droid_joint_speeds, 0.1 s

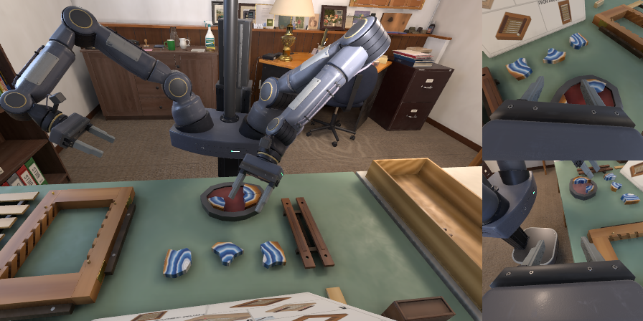R joints 60 36 35 87 8 86 54, 396 -317 919, -13 82 -55, 99 16 1, 72. L joints 33 37 35 130 8 -28 124, 500 134 864, 73 -35 -59, -44 -90 0, 74. Torso joints 458. Base. Camera 930 161 1308, -81 -8 -59, -13 99 4

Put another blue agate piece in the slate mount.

[0.00, 0.00, 0.00, 0.00, 0.00, 0.00, 0.00, 0.34, 0.16, 0.46, 0.22, -0.98, -0.47, 1.16, -0.24, 0.33, 0.000, 0.000, 0.000, 0.00]
